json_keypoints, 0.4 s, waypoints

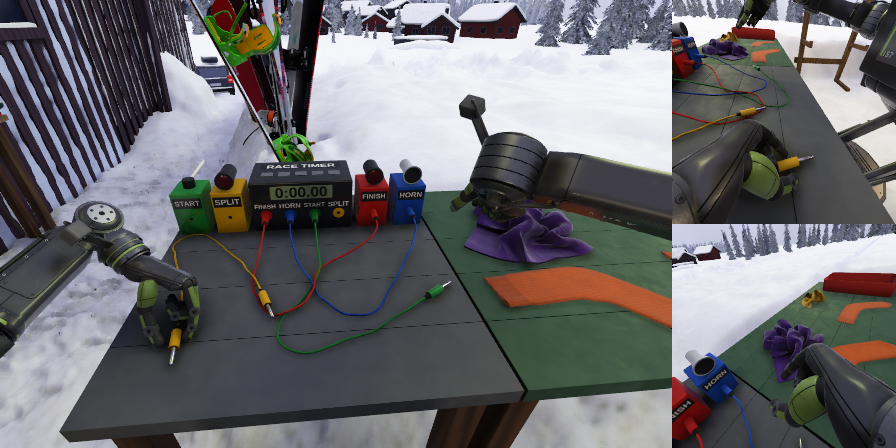R 589 -306 939, 63 18 -76, 26 -97 -1, 19, tips 15 23 124, 15 70 125, 7 44 74, -10 40 66, -21 39 60. L 474 210 793, -64 -8 -77, -14 99 1, 15, tips 16 -25 124, 15 -66 125, 7 -44 74, -10 -40 66, -22 -39 60. Base. Camera 110 -11 1219, 84 -10 -54, -11 -99 0
{"right": {"points": [513.1, -327.8, 1029.8, 583.6, -287.3, 939.4, 593.8, -324.9, 938.9], "thumb": [14.7, 23.1, 124.0], "index": [14.7, 70.5, 124.9], "middle": [6.6, 43.6, 74.0], "ring": [-10.0, 40.1, 65.9], "little": [-21.2, 39.1, 59.7]}, "left": {"points": [550.3, 220.0, 885.2, 471.5, 227.5, 793.4, 476.3, 192.5, 793.1], "thumb": [16.3, -24.7, 124.3], "index": [15.4, -66.5, 124.6], "middle": [6.7, -43.5, 73.6], "ring": [-9.6, -39.9, 65.5], "little": [-21.6, -39.0, 59.6]}, "base": [0.0, 0.0, 0.000]}

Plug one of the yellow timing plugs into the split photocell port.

{"right": {"points": [513.6, -327.8, 1029.6, 583.9, -287.4, 939.1, 594.1, -325.0, 938.7], "thumb": [14.8, 23.2, 124.0], "index": [14.5, 70.0, 124.8], "middle": [6.5, 43.8, 73.5], "ring": [-10.0, 40.1, 65.8], "little": [-20.9, 39.0, 59.7]}, "left": {"points": [551.0, 217.4, 879.4, 472.6, 221.4, 787.6, 476.5, 193.9, 787.3], "thumb": [14.5, -31.0, 124.5], "index": [15.5, -61.1, 125.6], "middle": [6.7, -43.5, 73.7], "ring": [-9.6, -39.9, 66.5], "little": [-21.4, -39.1, 59.7]}}
